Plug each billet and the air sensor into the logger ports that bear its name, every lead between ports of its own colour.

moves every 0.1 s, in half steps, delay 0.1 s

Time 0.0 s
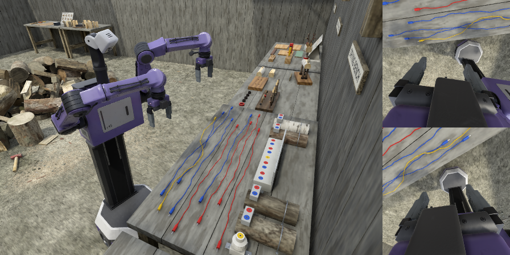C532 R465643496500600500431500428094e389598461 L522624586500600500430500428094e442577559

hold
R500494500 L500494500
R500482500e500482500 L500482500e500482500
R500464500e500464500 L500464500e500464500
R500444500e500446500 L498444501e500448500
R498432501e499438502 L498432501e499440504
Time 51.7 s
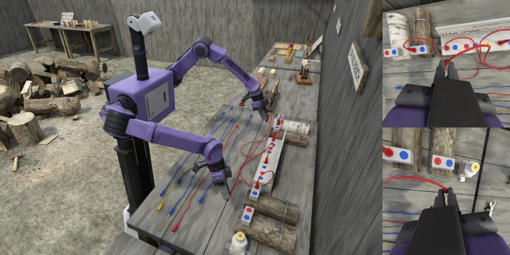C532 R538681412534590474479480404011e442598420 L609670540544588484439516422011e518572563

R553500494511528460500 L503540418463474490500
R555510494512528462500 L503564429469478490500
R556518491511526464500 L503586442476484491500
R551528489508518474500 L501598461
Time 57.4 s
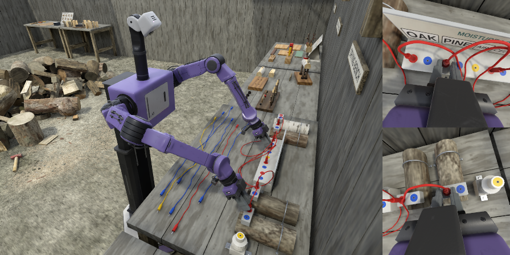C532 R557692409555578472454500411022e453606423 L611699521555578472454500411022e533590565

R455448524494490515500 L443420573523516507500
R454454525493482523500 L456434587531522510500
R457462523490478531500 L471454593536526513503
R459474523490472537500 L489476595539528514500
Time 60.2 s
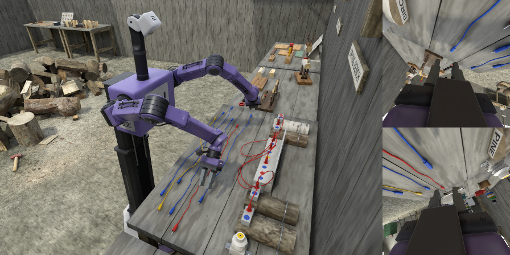C532 R514693436469573439580486442031e472599444 L611691622529574561405514528031e535598561

R481540517489472536500 L512530585536526511500
R486544513492476530500e532548525 L510544577531522510500
R490546508493482523500 L509558563523516507500
R496542506 L505560539516510503500
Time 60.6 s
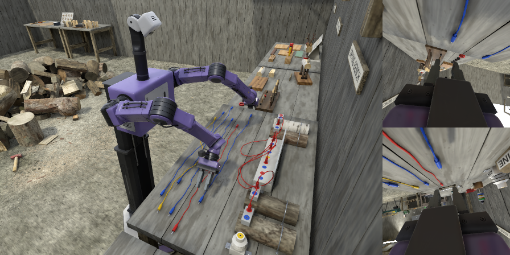C532 R511699439466564431588497453031e478606449 L612696634533565569409503541031e539611560

R498536501 L502554518509506501500
R498522501 L500534506
L498518501
hold
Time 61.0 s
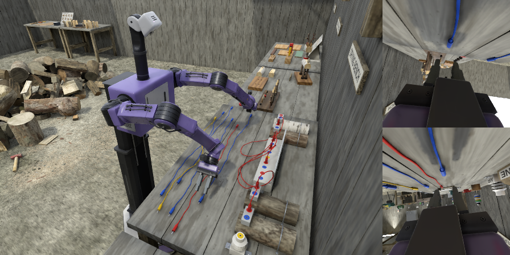C532 R511704439465562429590500456031e479609450 L613704638535562571410500544031e540619560

hold
R500500500
hold
hold
R503518501500500500495 L499518496500500500495
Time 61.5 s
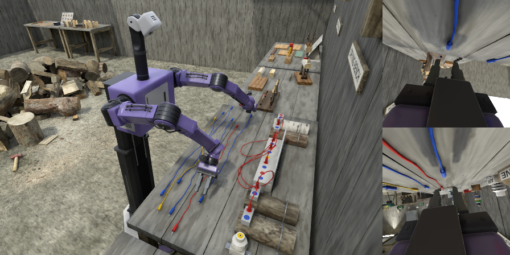C532 R511705439465562429590500456031e479609450 L613705638535562571410500544031e540619560

R503538503500502500491 L498536494500500500491
R504552505 L497552492500498500500
R503554503500504500500 L498556494
R503546501500502500500e509542507 L499548496
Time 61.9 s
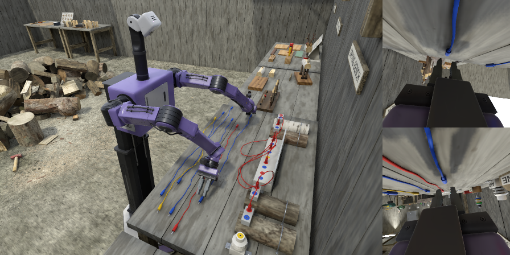C532 R511711439464562430589500455022e481615452 L613711637534562571410500543022e540625560

R500536500e505534502 L497538499
R498522501e502522499 L497522499
R498512501
L500504500
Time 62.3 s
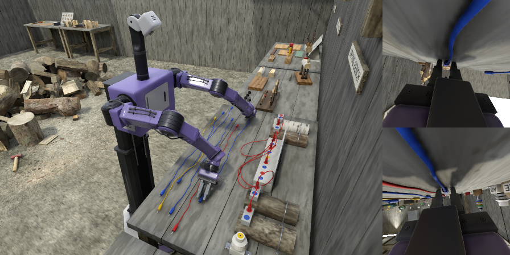C532 R511716439464562430589500454022e482619452 L612716636534561571410500543022e540629561

R501502502500500500478 L500504500498500501478
hold
hold
hold
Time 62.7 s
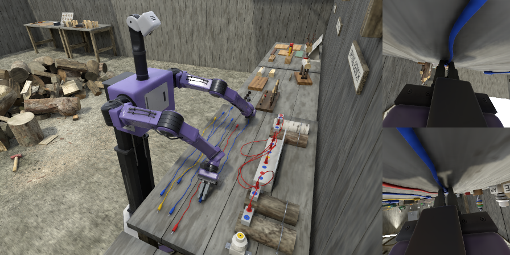C532 R511716440464561430589500454011e482619453 L612716637534562571410500543011e540629561

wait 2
R502466499501502497500 L502468499497498499500
R502430499504504494500 L503434501493496498500
R503398501507510485500e467408467 L501402502485488493500
R501390504511516477500 L495392504475480490500
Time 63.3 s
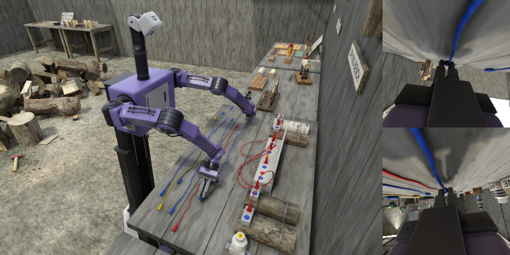C532 R512708440465564432588498453011e480612450 L613709636533563570409502541011e540620561

R504398505514520472500 L494398500468472486500
R513408508517522469500 L497410497465470485500
R523420511516522467500 L500420494463468485500
R531426517516522467500e455448473 L502424489463470485500
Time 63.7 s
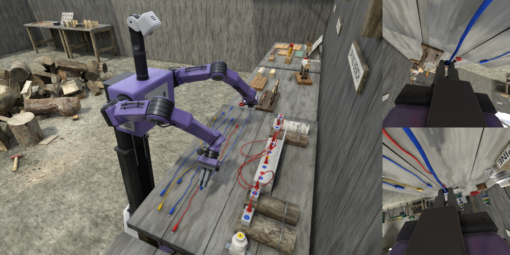C532 R514691441470576443580487441011e472598445 L612692636528574561404518522011e540601568

R538432518516522467500 L502426482463470485500
R544436523518522466500 L502426476462470483500
R551444525518522466500 L504430469462468483500
R559452528518522466500 L508434461462468483500
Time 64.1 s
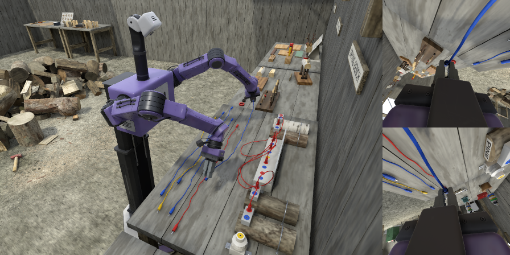C532 R521681445479586454569480430011e466592442 L612680632526583550405530501011e536587577

R564460531516522467500 L511440454463468485500
R569468533515522465500e497496499 L513444447463470485500e477458521
R571474534515522465500 L515450440463470485500
R574478536517522464500 L516456435463470485500
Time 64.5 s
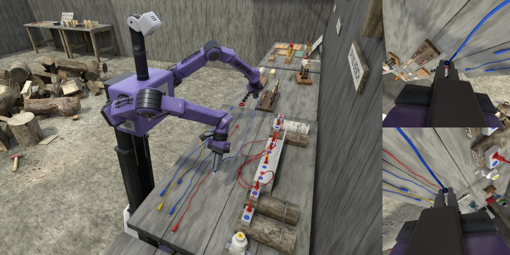C532 R530676450489592463557475422011e466590442 L614672625526589538409536481011e532580581

R574484536518522466500 L516464431463470485500
R574486538518522466500 L517470428462470483500
R574488538517522464500e510510505 L519476426462470483500
R576488537517522464500e510512505 L518480424462468483500
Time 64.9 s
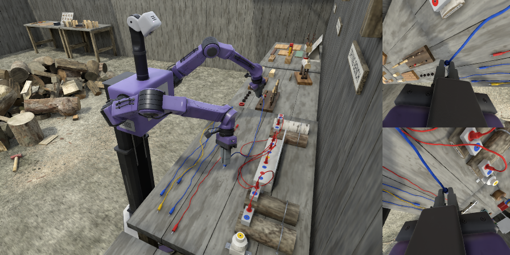C532 R542674456502596472542474413011e468591443 L617667614530592525417538458011e529576582

R574488538517520464500e513512506 L517482422462468483500
R576488535517520464500e513512508 L519484419462470483500
R576488537515522465500e515510512 L519486421462470483500
R576490537515522465500 L519486421463470485500
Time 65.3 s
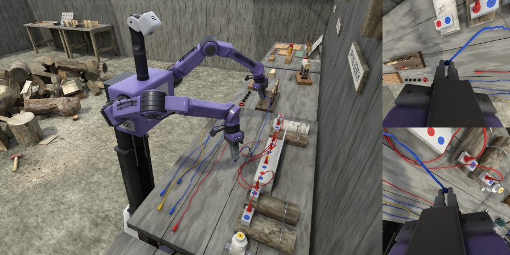C532 R554672462518597481526476406011e470593445 L621664601535593511430534438011e528575582

R576488537517522464500 L519486421463470485500
R577490539517520464500 L520488419463470485500
R576492537517522464500 L520492419462470483500
R576496537517522464500 L520496419462470483500
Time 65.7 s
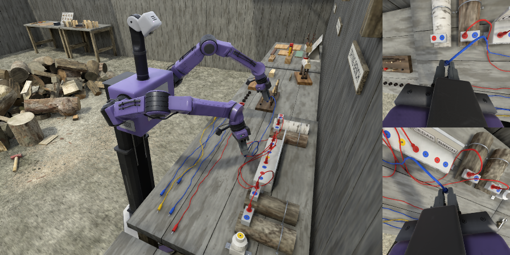C532 R568670469536593487508483402011e473595448 L625662587544590498447524419011e527573581

R576504537517522464500 L521502421462470483500
R579510538515522465500e527524529 L521510421462470483500
R579524538515522465500 L521522421462468483500
R576540537516520467500 L519538421465470485500
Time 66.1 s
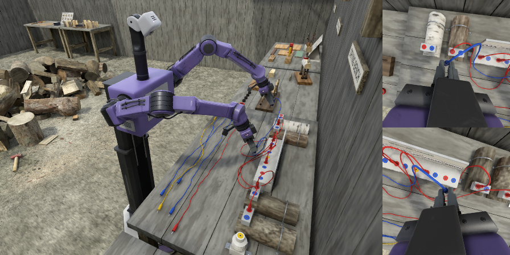C532 R581672475551585490493492401011e477598453 L628664574553584488463510408011e527574580

R569568533515518469500 L518566430470474487500
R559592528510514475500 L514590442477482489500
R539604520507508485500 L510600463485488494500
R521602512e524564528 L506596481
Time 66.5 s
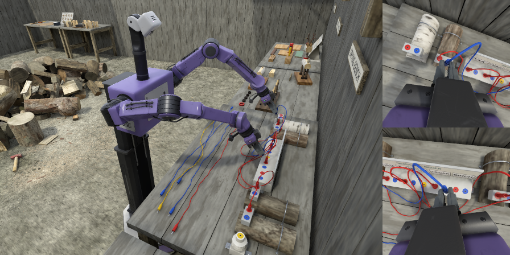C532 R589683479560580491486499401011e483607460 L631676565559579485473501404011e532580581

R508584506e516556516 L502578493
R501564502e511546509 L499560498499500498500
R497538499 L497534499
hold
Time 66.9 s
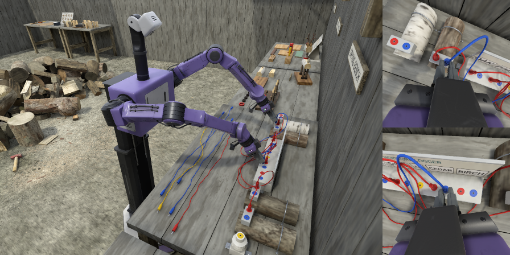C532 R590695480561579491485500401011e485614462 L631687565559579484474500403011e537587583

L498506501
hold
hold
hold
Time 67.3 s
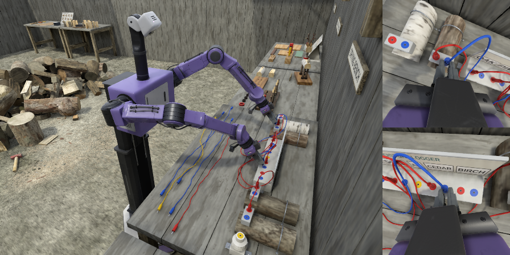C532 R590696480561579491486500401011e485615462 L631688565560579484474500403011e537587584

hold
R510502505 L508500493
R519504506 L514502487
R522506507 L515506482
R518508504 L514508485
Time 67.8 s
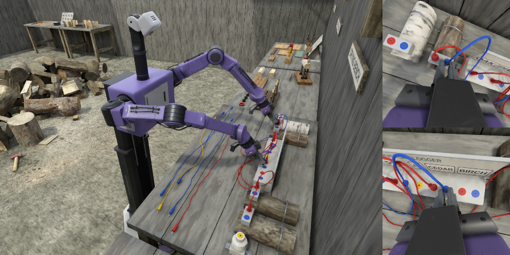C532 R593697481561579491486500401011e486618464 L633688563559579484474500403011e538589582

R511510502 L507510491
R505512502 L503510497
R501516502 L500516500
R500518500 L500518500
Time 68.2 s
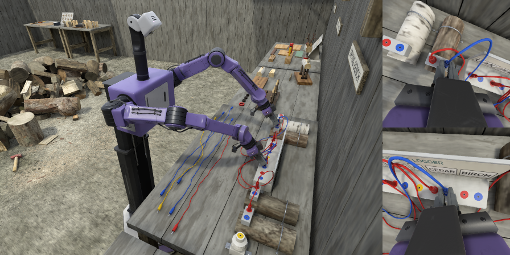C532 R594698481561579491485500401011e486620466 L633690562560579484474500403011e539591581

R500516500 L500516500499500503500
hold
hold
hold
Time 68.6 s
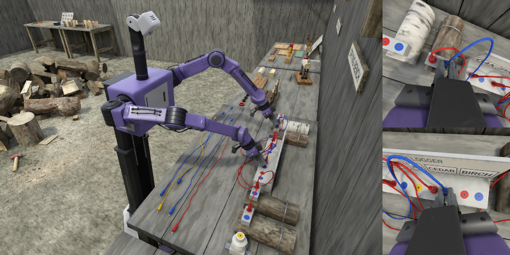C532 R594699481561578491485500401011e487621466 L633691562560579484474500403011e539592581

hold
hold
R500512500501500504500 L499512498
R502520499 L501520497501500504500
R503530501500500506500 L501528497502500506500
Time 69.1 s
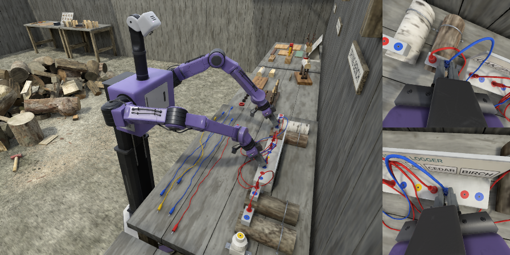C532 R594700481561579491485500401011e487622466 L633691562560579484474500403011e540592581

R503536501500500506500 L501536497
R503536501 L501536497503502508500
hold
hold
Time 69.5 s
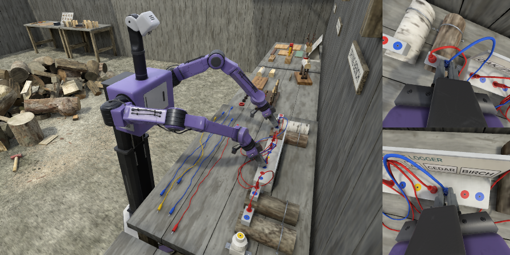C532 R594701481561579491485500401011e487625468 L633693562560579484474500403012e540594580

hold
hold
R503516501501500504500 L501516497499500504500
R501506502500500500500 L499506498498500501500
R500500500 L499500498
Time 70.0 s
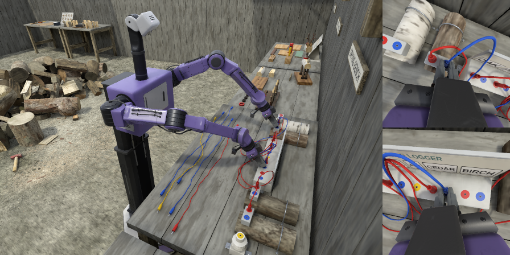C532 R594701481561579491485500401011e487624467 L633693562559579485474500403011e540594580

R500496500 L499494498499502498500
hold
R498496501501500497500
hold
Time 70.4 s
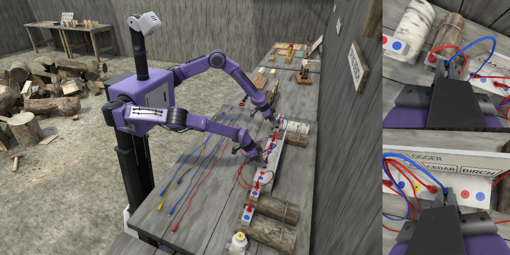C532 R594701481561579491485500401011e487622466 L633693562560579484474500403011e540592582

hold
hold
hold
R500496500500500500511 L499494498497500499511
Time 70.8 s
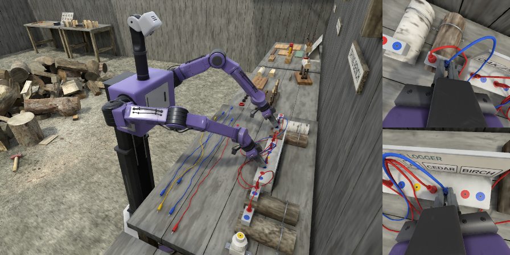C532 R594701481561579491485500401011e487621466 L633693562559579484474500404011e540592581

hold
hold
L498502501500500500500
R500502500
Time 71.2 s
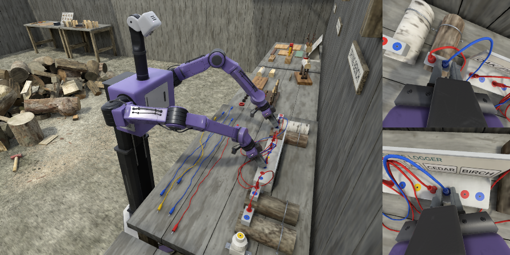C532 R594701481561579491485500401022e487621467 L633692562560578483474500404022e540592582

hold
hold
hold
hold
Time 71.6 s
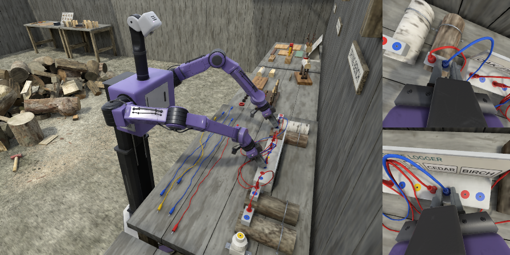C532 R594701481561579491485500401022e487621466 L633692562560578484474500404022e540592582

R478472503500498500500 L489484504
R453444504499498503500e481416464 L475468509
R420420496495494510500e466386444 L460452514507504502500
R397418483489488518500 L451446517512510504500
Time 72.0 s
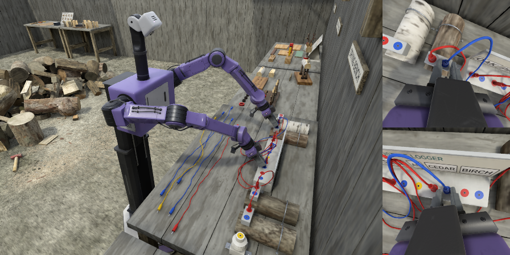C532 R590696481561579491486500401022e485611462 L632690563560578484474500404022e537587583

R390432469486482526500 L450450520522518509500
R396454456484478533503 L453460523530524513500
R406474450485478535500 L456470526535528515500
R411488446485478535500e458474445 L457478528538530517500e465474447
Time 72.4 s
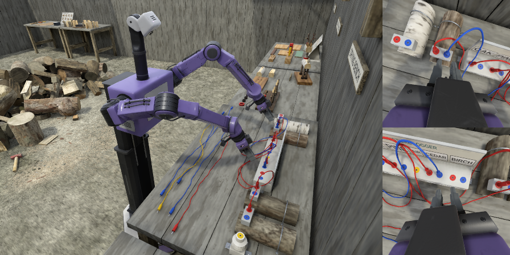C532 R572685475549586490497489401025e477598452 L623681566553584488462512408022e531579578

R414496441483478536500e461484450 L456484532538530517500e468482452
R415500438483478536500e465490453 L454488533538530517503e472486455
R419504437483478536500e467492461 L455492535538530517500e476490462
R421506437485478535500e470494464 L457498534538530517500e479494465
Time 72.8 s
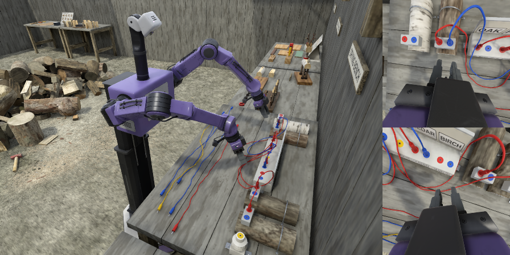C532 R560685467536592486510482402025e471595444 L616679571545589497448523418025e526576571

R420508435483478536500e472494469 L459504535538530517500e482500466
R420508435482478534500e471492472 L459508535538530517500e484502465
R420508435482478534500e474492475 L459510535538530517500e486506465
R421508437482478534503e475492477 L459512535538530517500e488508464
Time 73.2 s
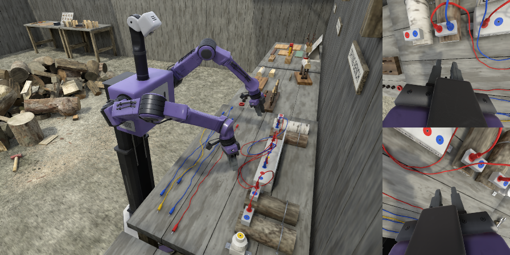C532 R546686455519596480528475407025e466594440 L609680577536593510431534437025e524576566

R421506437483478536500 L462514537538530517500e489510463
R421508437483478536500 L464516536536530517503e489514463
R421506437485478535500 L466516535536530517500e489516463
R421508437484480533500 L465516533538530517500
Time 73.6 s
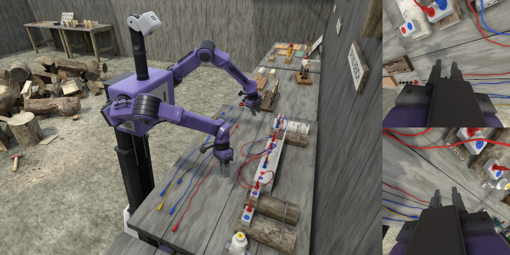C532 R535687446506596473541473413028e462593436 L604682582531593521419537454028e522578560

R423506436484480533500 L463516534538530517500
R423506436482480534500 L463516534537532515500
R423506436482478534500e483494489 L465516533537532515500
R423506438482478534500e483496487 L466518535537530515500
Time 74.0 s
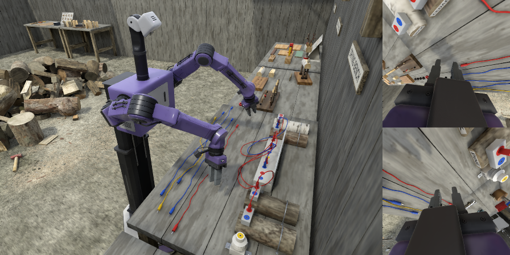C532 R522689434491592463558475422028e459592434 L597685588527589537409536480028e520581554

R423506438482478534500e483498487 L465518533538530517500e489522463
R423506438484480533503e483498489 L464518531538530517503e493520473
R423506438484480533500e484498491 L466520531538530517500e494518477
R424506440484480533500e486498490 L466522531537530515500e494520477
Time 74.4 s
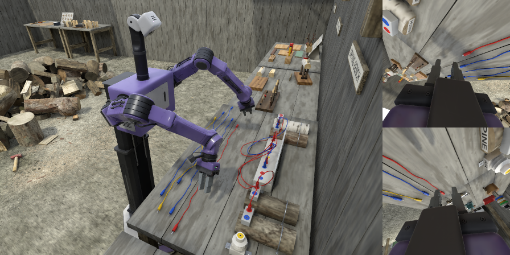C532 R511689425481587454569478431031e456591432 L592687592526584548405530500031e518584549

R425506437482478534500e486500490 L468524530537530515500e495524474
R429506442483480531500e489500491 L469524528535530515500e497526478
R449504456487484524500e492500494 L479518520525522512500e505510496
R471502476 Le514490523
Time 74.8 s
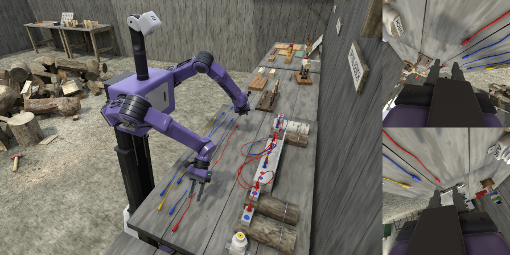C532 R498691414472577443581486443031e454591430 L586691597529574560404519523031e518588546

L496504506e525474546
Le530466562
Le531466572
Le535468581
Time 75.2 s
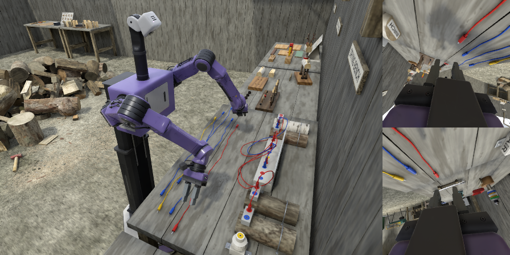C532 R497691413471575441582488444031e454591430 L586692598529573562405517525031e522583554

Le535472589
R494500496499500503500 L498502501503502501500e535480587
R474504481495494510500 L492510507512510504500e525498548
R453510461490486520500 L484522516522520509500
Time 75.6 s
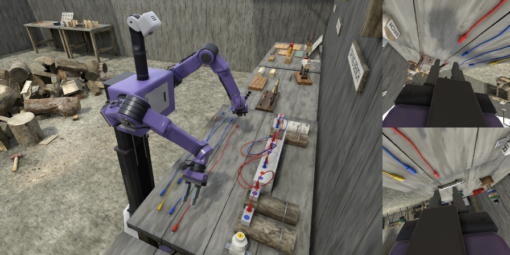C532 R496691413470574440582488445031e454592430 L586692598529573562405516526031e527580567

R432522445486482528500 L479534518530526513500
R425534437485480529500e495520485 L476542517532528514500
R434550445488484525500e503532484 L481546513527522510500
R449558458491488518500e507542485 L489548510520514508500
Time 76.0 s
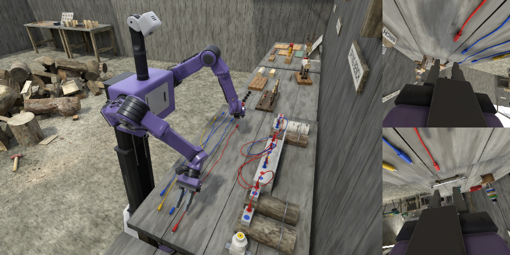C532 R487694405467566433588496453031e453594428 L583697601533565568408505539031e529587561

R471558478e516544490 L496542506
R486550490 L499534503505504502500
R495532498498498501500
hold
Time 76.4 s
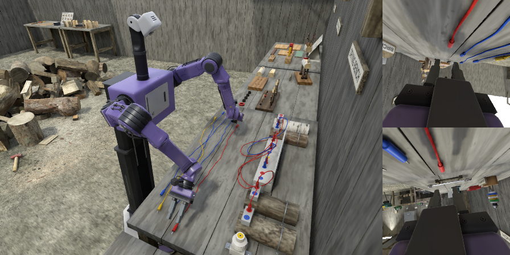C532 R482704400466562429590500456031e455600427 L582704602535561571410500544031e531593557

hold
R500500500500500500500 L500500500
hold
hold
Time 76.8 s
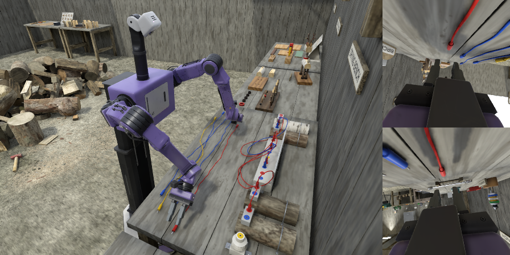C532 R482705400466562429590500457031e456601427 L582705602535561571410500544031e531593557

hold
hold
R503518508500500500495 L498518501500500500494
R506536513500502500491 L496538499500500500491
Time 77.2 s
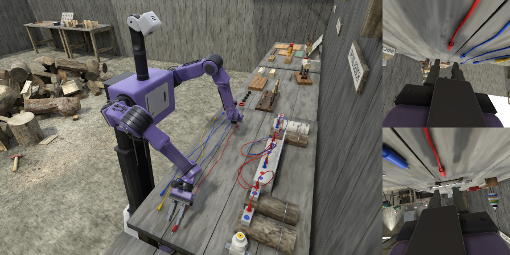C532 R482705400466562429590500456031e456601427 L582705602535561571410500544030e531593557

R507552514 L496554499
R508554512e528542507 L496556499
R505548507e518538502 L497548499
R501538504e513532502 L496536499
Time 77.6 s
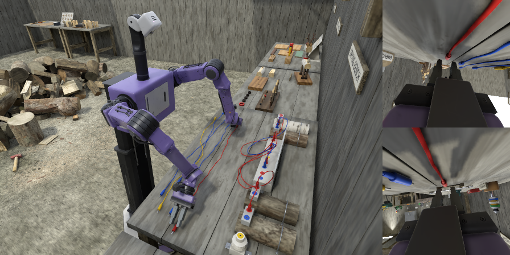C532 R483713402465561429590500456022e461607428 L581713602535561571410500544022e533601555

R499524503e506520500 L497522499
hold
hold
R500502500500500500478 L500504500498500501478
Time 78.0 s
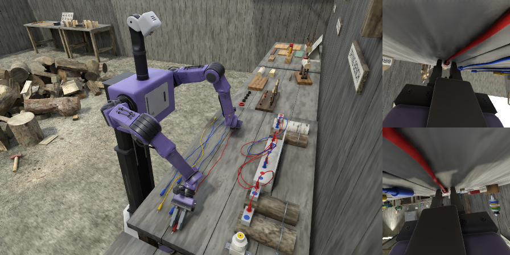C532 R483716403465561429590500456022e462610428 L581716601535561571410500544022e534603554

hold
hold
hold
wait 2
R502466499501500497500 L503482501
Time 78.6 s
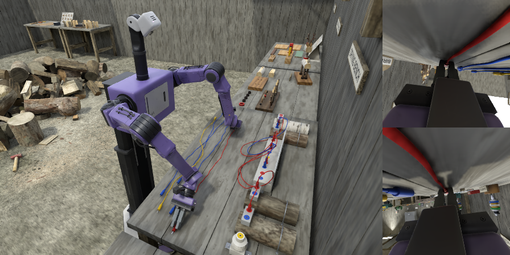C532 R483716403465561429590500456011e462610428 L581716601535561571410500544011e534603555

R502428499502502495500 L503462501497498499500e494462513
R504390501506508487500e440412487 L503438501492492494500e487434524
R505374507511514482500e423406486 L501426502484484491500
R513376512512520475500e418414488 L503426503476476487500
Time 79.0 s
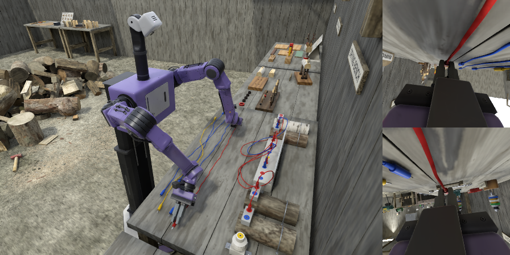C532 R484702403467565432588496453011e454598427 L581708601534563569409503541011e532595557

R524388519515522469500e421426493 L510434503471472485500
R538404525514524468500e436444499 L517444505467470484500
R551416531516524467500 L523448505466468482500
R560430538516524467500 L527452505466468482500
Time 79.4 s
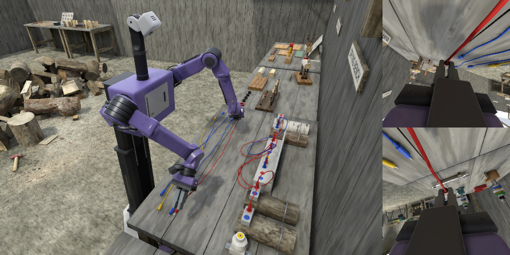C532 R490684407472578443579485440011e443588426 L584697602529573562404519522011e530584566

R568440544516522467500 L531454504466468482500
R574454548516522467500 L535458505466468482500
R581464550516522467500e510490509 L540462505466468480500
R586474553516522467500e517498507 L544468504466468480500
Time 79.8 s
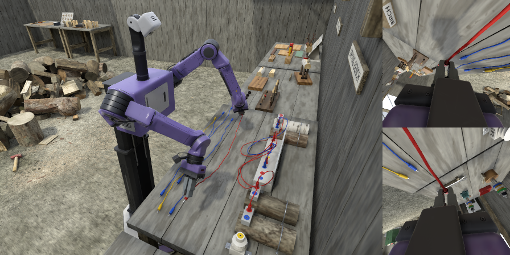C532 R501676415480587454567478429011e442584428 L589691603527581553405532500011e528577577

R587482555516522467500e522502507 L546470505466468482500
R587488556516522467500e525504510 L549474502466468482500
R587490556515522465500e525504510 L550476504466470482500
R587490556517522464500 L550480504466470480500
